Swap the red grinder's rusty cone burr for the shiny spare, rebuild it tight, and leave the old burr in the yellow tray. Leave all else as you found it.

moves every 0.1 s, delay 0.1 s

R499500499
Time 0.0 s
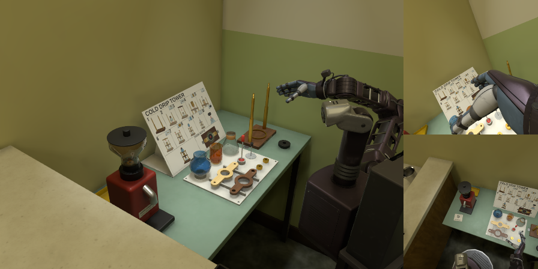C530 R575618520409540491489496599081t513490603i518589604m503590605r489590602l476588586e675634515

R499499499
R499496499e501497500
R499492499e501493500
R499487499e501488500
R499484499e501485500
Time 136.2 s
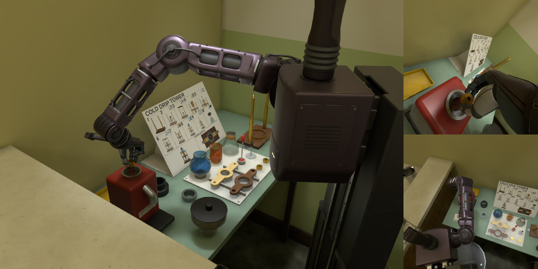C530 R446653469500600500530500595019t513522604i520553605m505554605r491534555l482533549e485567468

R501499499500449500500t501514496i499492498m500494498l501500498e511486526
R502499499500444500500t500514496r500500498l501500498e516498543
R502499499500441500500r500500498e523509557
R501500498499442500500i498491497r500500498l500500498e530519562
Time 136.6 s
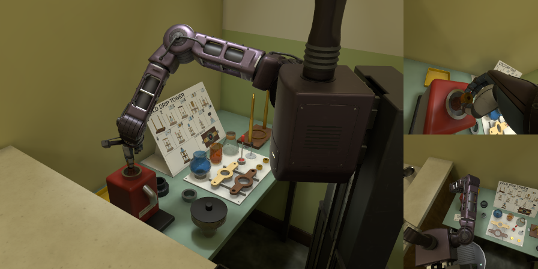C530 R446653469501600500461500592018t514523604i520554606m505553605r492533552l483533546e489562478

R502499498499443500500e536525561
R502499498499442501500r500500498l500500498e541530557
R502499499500442501500e543530550
R502499499500442501500e539522538
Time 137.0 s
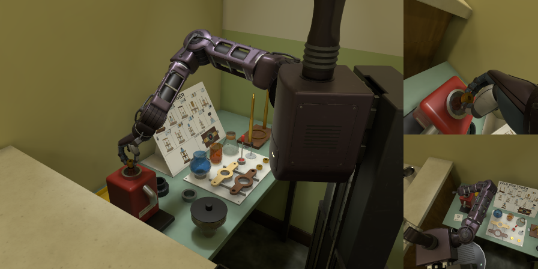C530 R445653469501600500407501537018t513524604i520554606m505554605r492533550l482533544e503570501

R502500500500444500500t501512497m500492497r500501498l500501499
R501500500499457500500
R501499499499469500500
R502500499499477500500
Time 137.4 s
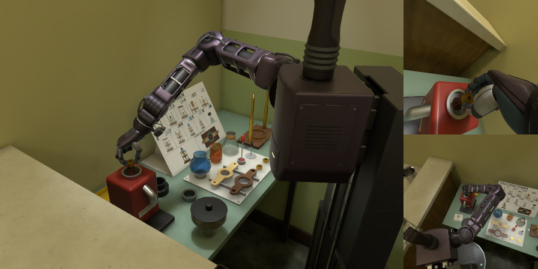C530 R446653468501600500405501470018t512524604i520554605m505554605r492534548l482534543e513574511

R502499500500479500500e492485492
R501499501500480500500e497495497
R500500500500478500500
R501500500500473500500
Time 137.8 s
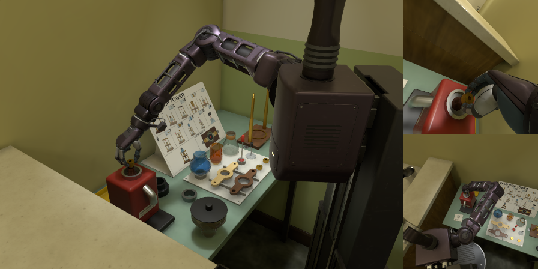C530 R446653468500600500418500443018t512523604i520553605m505554605r492534548l482534543e511569508

R501499500500468500500
R501499500500465500500e501538500
R501499500500457500500
R502499500500450500500
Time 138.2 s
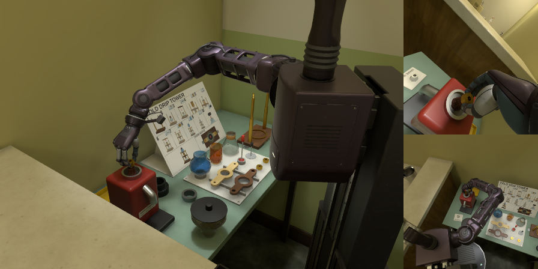C530 R446653469501600500450501414018t512523604i520553605m505554605r492534548l482534543e513582511

R501498499500452501500e473511474
R501497499500460501500
R501497499500476500500
hold
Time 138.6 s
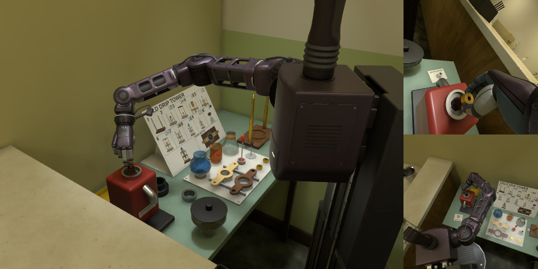C530 R446652469500600500507500400018t512523604i520553605m505554605r492534548l482534543e504588502

hold
hold
hold
hold
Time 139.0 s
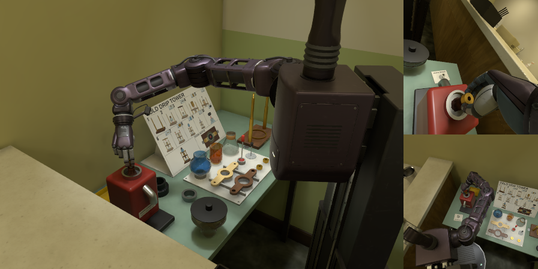C530 R446652469500600500510500401018t512523604i520553605m505553605r492534548l482534543e502589500

R501492497500503501500t503514496m500494498r500501499l500501500
R502486492500506501500
R504490478501511500500e506489508
R506502463501517500500e504493506
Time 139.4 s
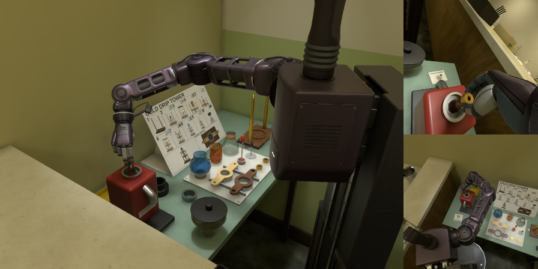C530 R446649467500600500505500400018t513523604i520553605m505553605r492535547l482535543e504587502

R507513449500524500500t501514496r499501500e502495503
R507519445500529500500
R507521449500530500500
R506523455500529501500
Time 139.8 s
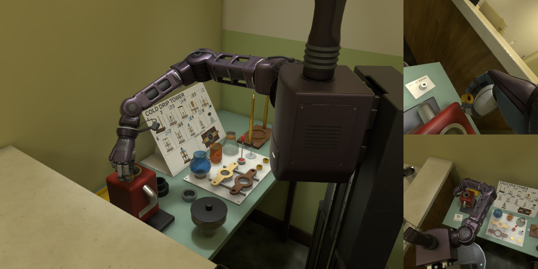C530 R448655448501600501472502404018t512523604i520553605m505553605r491536547l482535543e504585503

R505523464499526501500
R505521473499521501500
R504518481499517500500
R505517484499515500500
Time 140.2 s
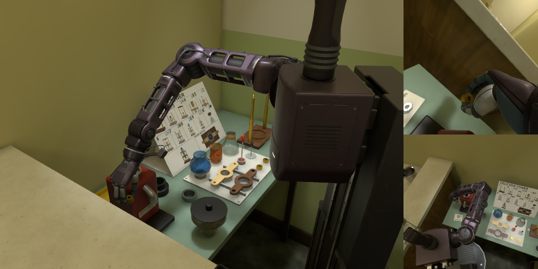C530 R449664435500600501443501418018t512523604i520553605m505553605r491536547l482535543e497579495

R504518485499515500500
R502523487500518500500
R501536487500525500500
R501550487500533501500
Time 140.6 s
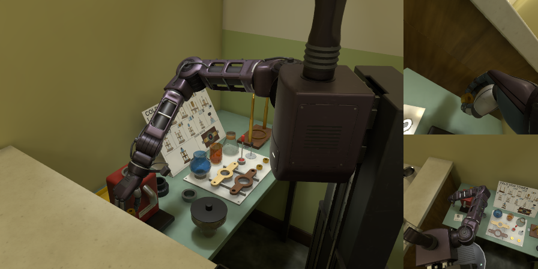C530 R450672430501600500426501433018t512523604i520553605m505553605r491536547l482535543e497589493

R501559492500537501500
R500559497501535501500
R501557499501530501500
R501550499501524501500
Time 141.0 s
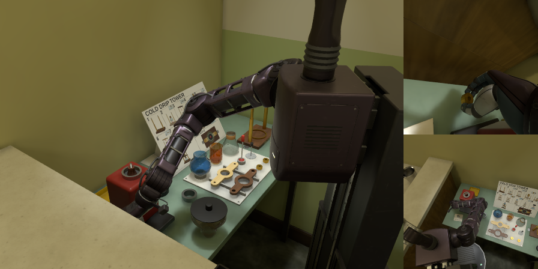C530 R450694427501600500404501474018t512523604i520553605m505553605r491536547l482535543e503616486

R501538499500517501500
R501527500500511501500
R501519500500507501500
R501513499501504500500e501505489
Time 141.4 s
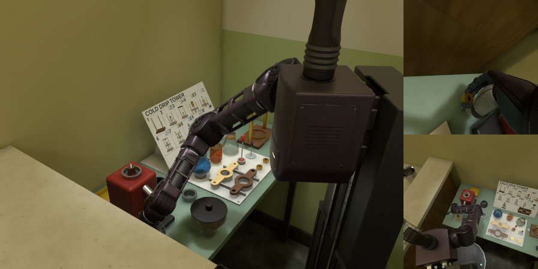C530 R450709427500600500400500495018t512523604i520553605m505553605r491536547l482535543e508629476

R500506499501502500500
hold
R500500499
hold
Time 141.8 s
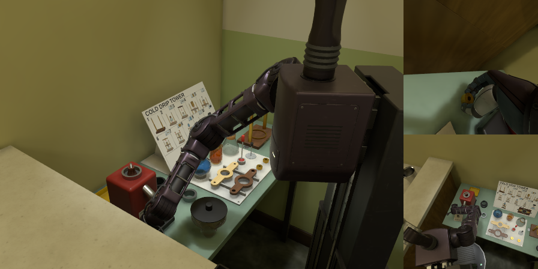C530 R450711427500600500400500498018t512523604i520553605m505553605r491536547l482535543e508630473

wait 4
R500500500
hold
hold
hold
Rt501509498i499495499m500496499
Rt500502500i500499500m500499500
Rt500498500i500501500m500501500
R500499499t500497500i500503500m500504500
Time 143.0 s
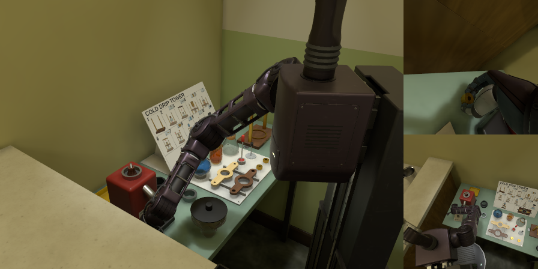C530 R450711427500600500400500498019t512522604i520554606m505554605r491536547l482535543e508630473

R500493499t500494500i500508500m500508500r500500501l500500501
R500483499500500501500t500493500i500509500m500509500
R501470499500500504500t500496500m500506500r500498505l501498504
R502462499499500509500i500502500m500502500r500499503l500499503
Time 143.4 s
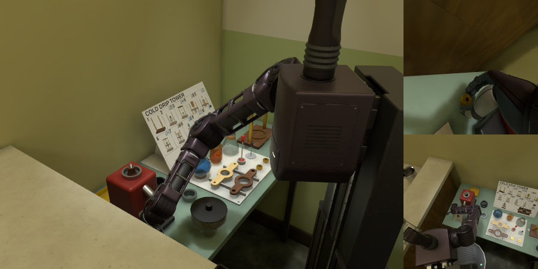C530 R450709427500600500400500498032t512516605i520561606m505561606r491536548l481535544e508629475

R503457500499499519500e510495525
R505454500499499529500r500500502l500500501e518502524
R506452499499499535500l501500502e522507520
R505449500498499535500e521507517
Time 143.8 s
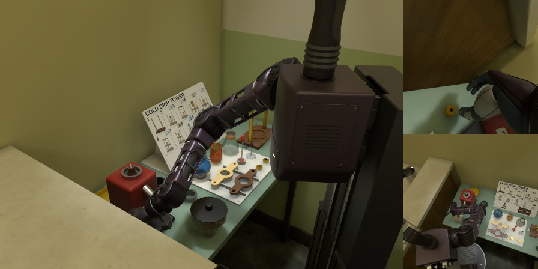C530 R450692428477597500403477497036t512515604i520563606m505563605r491534551l481534547e511627484

R503446504498498526500r500500502e513495520
R500443512499498515500l500500501e506483526
R497444523r500500502e504472533
R496450533500499500500e505465537
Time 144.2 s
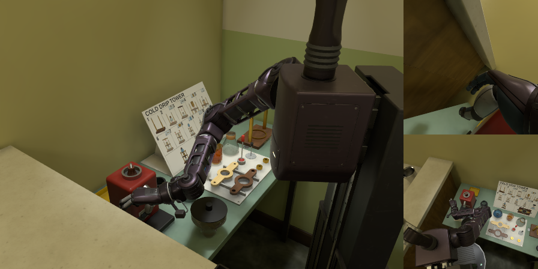C530 R450671430444583497417444496035t512515604i520563606m505563605r491534554l482534549e517626493

R493457542501498491500e506454540
R492466546502498480500e504446537
R490473546503499471500e500442529
R491479543503499467500e496444519
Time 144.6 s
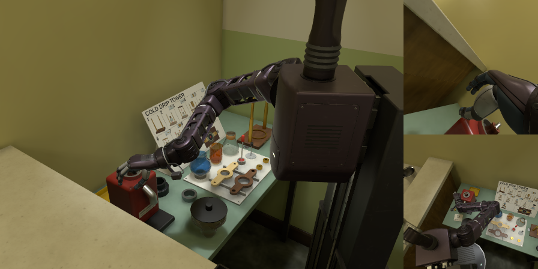C530 R448653446454589497411454494035t512515604i520563606m505563605r491534555l482534549e519609507

R491482542503499468500e496452512
R493485541502499473500
R495491535501500483500
R497498526500500492500
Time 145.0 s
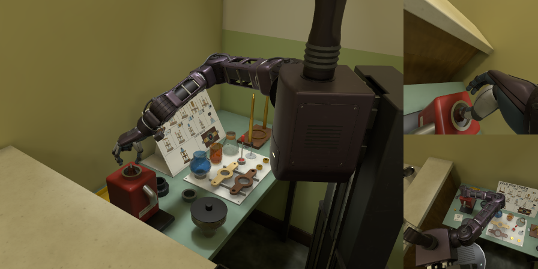C530 R446646463493600500401493491035t512515604i520563606m505563605r491534555l482534549e518590513

R500502514
hold
hold
hold
